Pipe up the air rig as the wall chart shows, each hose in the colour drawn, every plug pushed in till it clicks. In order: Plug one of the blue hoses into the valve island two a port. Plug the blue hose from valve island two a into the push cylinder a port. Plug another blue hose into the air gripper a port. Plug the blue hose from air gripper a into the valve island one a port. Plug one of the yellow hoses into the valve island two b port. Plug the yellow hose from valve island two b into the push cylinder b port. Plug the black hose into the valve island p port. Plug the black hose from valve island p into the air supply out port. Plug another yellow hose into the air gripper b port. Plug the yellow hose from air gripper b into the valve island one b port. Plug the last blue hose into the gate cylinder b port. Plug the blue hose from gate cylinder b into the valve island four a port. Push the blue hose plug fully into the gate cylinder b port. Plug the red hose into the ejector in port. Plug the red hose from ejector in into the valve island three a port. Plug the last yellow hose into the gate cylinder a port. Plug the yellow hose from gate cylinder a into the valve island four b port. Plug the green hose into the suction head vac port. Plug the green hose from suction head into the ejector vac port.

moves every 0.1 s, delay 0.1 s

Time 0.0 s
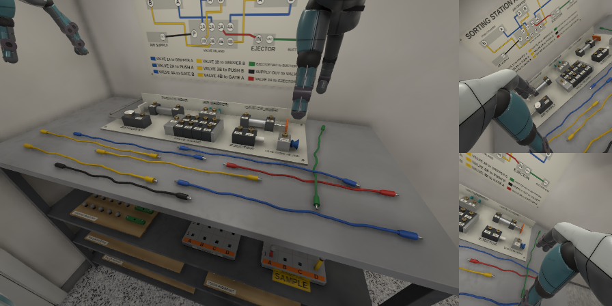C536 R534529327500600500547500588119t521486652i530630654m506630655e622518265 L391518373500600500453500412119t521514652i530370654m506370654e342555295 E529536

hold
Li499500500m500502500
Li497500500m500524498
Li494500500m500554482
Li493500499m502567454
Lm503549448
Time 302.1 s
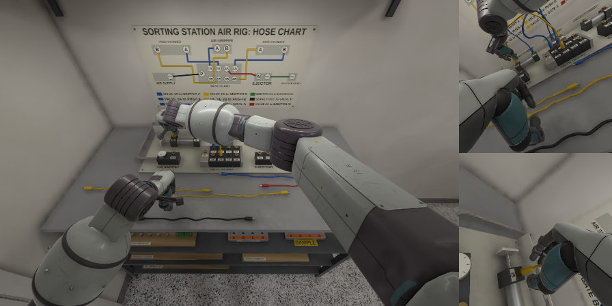C545 R427643430504591541423477560029t521533653i534582655m509583654e542583334 L448649335500600505510505401010t524464633i526422635m509446592e384648227 E500545

R487482482499480500500 Li500499500m500500501
R485485476499481501500
R487489466499485501500
R491491456499490500500
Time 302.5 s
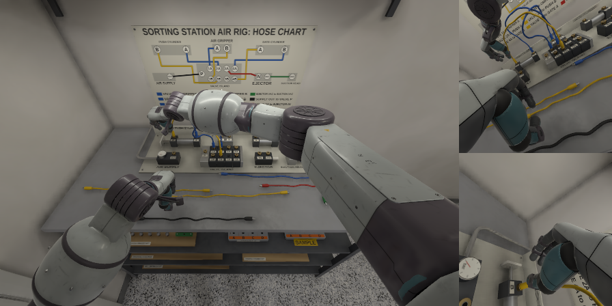C545 R421635422494591541410477538029t521533653i534582655m509583655e547575337 L448649335500600505510505401009t524463633i526421635m509446593e384648227 E500545

R496493448e524501500
R502494444499498500500e526504499
R506495442498497498500e525502499
R508493443498496496500e523497499
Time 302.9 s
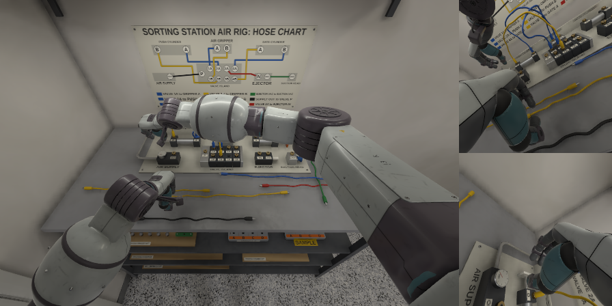C545 R420633400491591540408477532029t521533653i534582655m509583655e557576337 L448649335500600505510505401009t524463633i526421635m509446593e384648227 E500545

R511492445499495495500e521492500
R514492446499495495500
R523493450498495495500
R533493457498496495500
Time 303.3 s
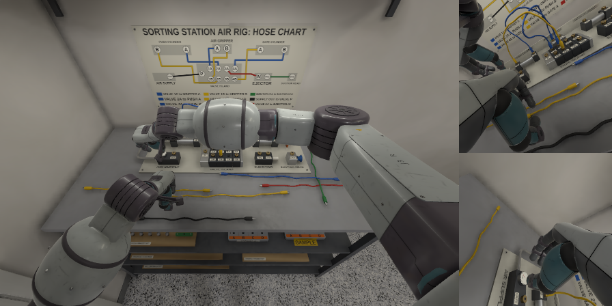C545 R426629378494592539405483525029t521533653i534582655m509583655e566575337 L448649335500600505510505401009t524463633i526421635m509446593e384648227 E500545

R544494469499497495500e541487496
R552496480499497496500e548485493
R556497489498498497500e552486489
R557497491498498498500e553487485
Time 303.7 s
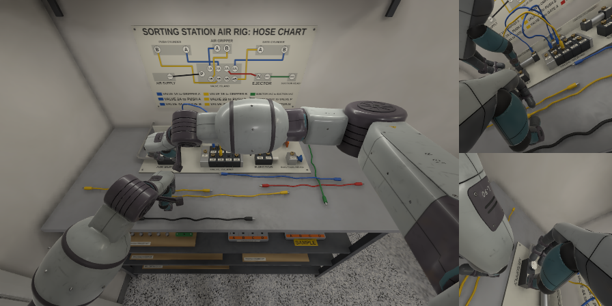C545 R444627366497592539403489521029t521533653i534582655m509583655e583571335 L448649335500600505510505401009t524463633i526421635m509446593e384648227 E500545

R557497492499498498500e553487483
R558498492499498497500e552486480
R558498492e551486478
R557496492499499498500
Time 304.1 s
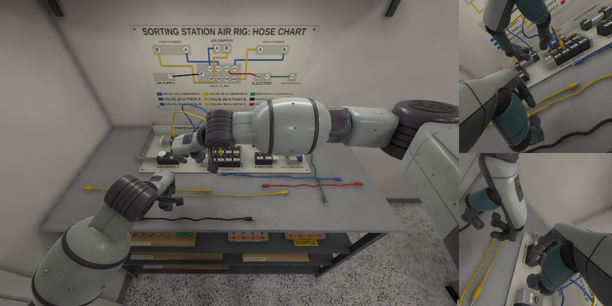C545 R468626363499592538402491518029t521533653i534582655m509583655e605566328 L448649335500600505510505401009t524463633i526421635m509446593e384648227 E500545

R557498492499498498500
R557497492499498497500
R558497492
R558498492499499498500e545482463
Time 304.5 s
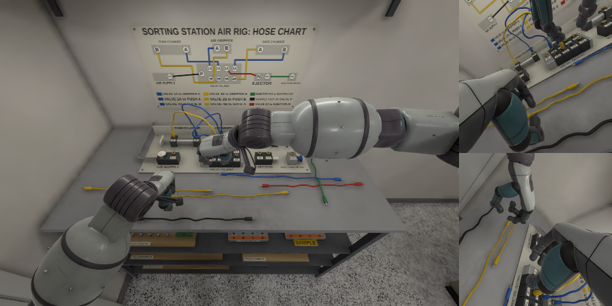C545 R491625359500592538401494516029t521533653i534582655m509583655e625561316 L448649335500600505510505401009t524463633i526421635m509446593e384648227 E500545

R558497492499498497500
R557496492499498497500 L500501499
R557498492 L500508493
R557497492499499498500 L500514486
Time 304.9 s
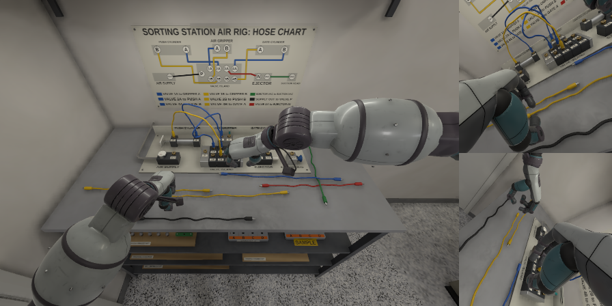C545 R514624356502592538401497513029t521533653i534582655m509583655e643555300 L448649334500600505510505401009t524463633i526421635m509446593e384648227 E500545

R558497492499498498500e533487453 L500520481
R557497491499498498500e530487452 L500524481
R557497492499498498500 L500527485
R556497492499498497500 L500529491
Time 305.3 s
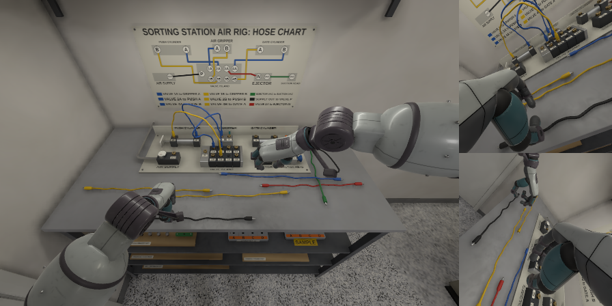C545 R538623353503592538401499511029t521533653i534582655m509583655e658551281 L448658328500600505510505401009t524463633i526421635m509446593e383648217 E500545

R553498493 L500527496
R548498494499499498500 L500523499
R541498495499499498500 L500518500
R533498496 L500513500
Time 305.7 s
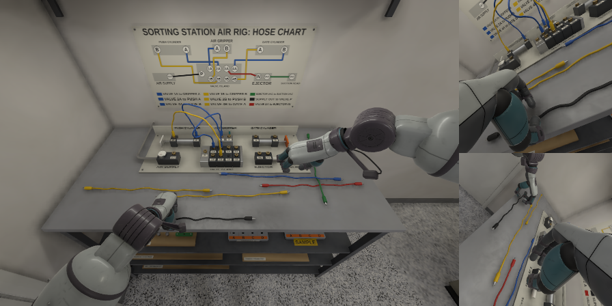C545 R558622350504593538400501508029t521533653i534582655m509583655e667550261 L448668326500600505510505401009t524463633i526421635m509446593e383647209 E500545

R519499498 L500507500
R508500500
L500501501
hold
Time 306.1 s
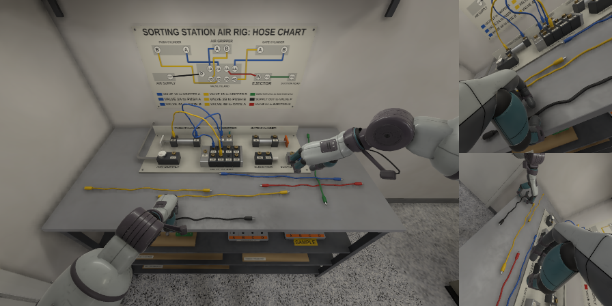C545 R566621349505593537400502508029t521533653i534582655m509583655e669549254 L448671326499600505510505401009t524463633i526421635m509446593e384647207 E500545

L500500500
hold
L500499499
L500499499
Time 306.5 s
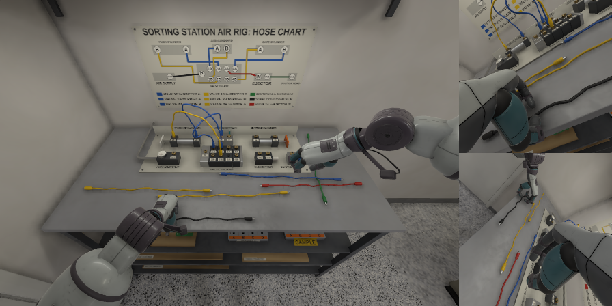C545 R566621349505593537400502508029t521533653i534582655m509583655e669549254 L448671326499600505510505401009t524463633i526421635m509446593e384647207 E500545

hold
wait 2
L501501500
L501502500
L500503500
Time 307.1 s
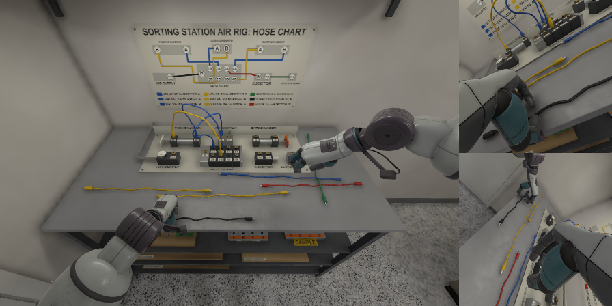C545 R566621349505593537400502508029t521533653i534582655m509583655e669549254 L448671326499600505510505401009t524463633i526421635m509446593e384647207 E500545

L500504500
L500500500
Lt500500501
hold
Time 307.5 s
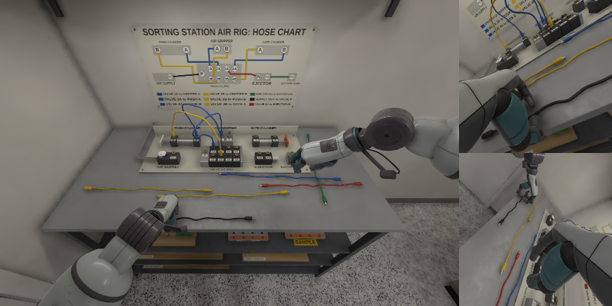C545 R566621349505593537400502508029t521533653i534582655m509583654e669549254 L448671326500600505510505401009t524463632i526421635m509446593e384647207 E500545

hold
hold
hold
L500501500
hold
L500502500
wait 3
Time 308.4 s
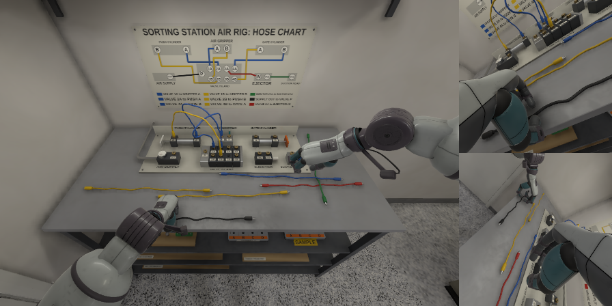C545 R566621349505593537400502508029t521533653i534582655m509583654e669549254 L448671326500600505510505401009t524463633i526421635m509446593e384647207 E500545

L500503501
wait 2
Rt500498500i500502500m500501500 Lt500499501i500501500
Rt500495500i500505500m500505500 Lt500496500i500505500
Rt500492500i500508500m500508500
L499503500i500505500
Lt500498501i500504501
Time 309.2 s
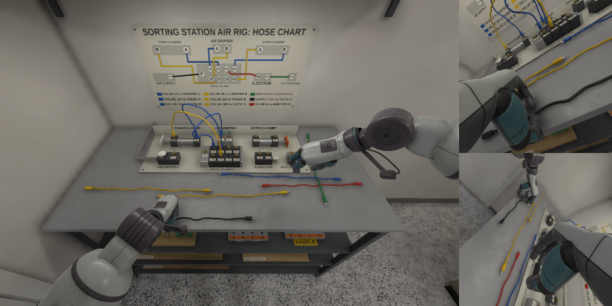C545 R566621349505593537400502508038t521529653i534587655m509587655e669549254 L448671326500600505510505401004t524460632i527425635m509446593e384648207 E500545

Lt500498501i500504501
Lt500498501i501504501
L500503500t500497500i501505500
Lt500496500i501505500
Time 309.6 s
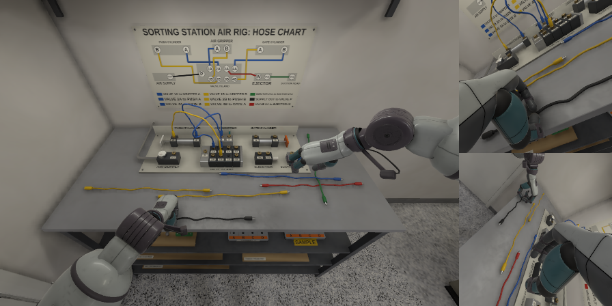C545 R566621349505593537400502508045t521525653i534591655m509591655e669549254 L448671326500600505510505401000t524458633i527429635m509446593e384647207 E500545

Lt500496500i500504500
Li500504500
Lt500496500i500504500
hold
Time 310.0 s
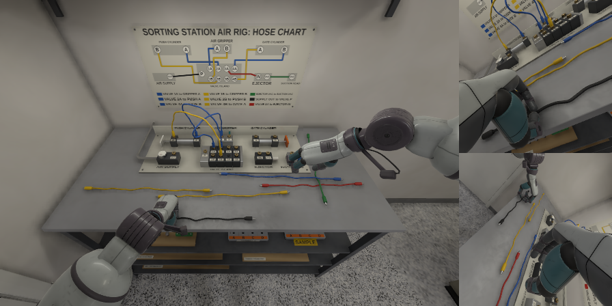C545 R566621349505593537400502508045t521525653i534591655m509591655e669549254 L448671326500600505510505401000t524455633i528434635m509446593e384647207 E500545

Lt501500500i500501500
Lt501492496i501508496m500500498
Lt502483491i503515490m500501496
Lt504477487i505521486
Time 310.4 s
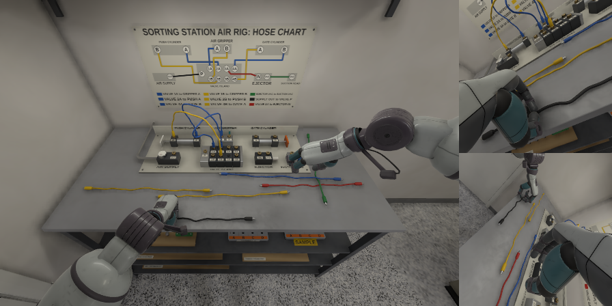C545 R566621349505593537400502508045t521525653i534591655m509591655e669549254 L448671326500600505510505401000t524454633i528435635m509446593e384647207 E500545

Lm500500496
L500501501m500500496
L500489507m500500496
L501475513500500499500t504477486i505521485m500500496
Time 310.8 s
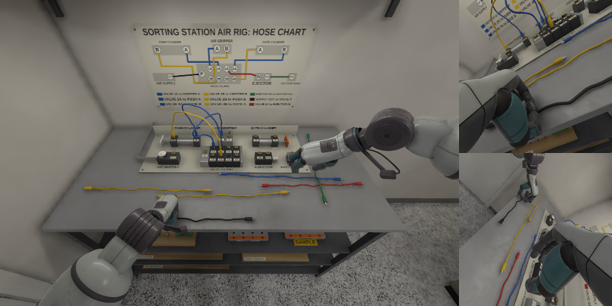C545 R566621349505593537400502508045t521525653i534591655m509591655e669549254 L448671326500600505510505401000t524454633i528435635m509446588e384647207 E500545

L502465516499501496500t504476486m500500496
L503466514498501492500m500500496
L502472511497502486500m500500496
L502478509497502482500i505522484m500499497
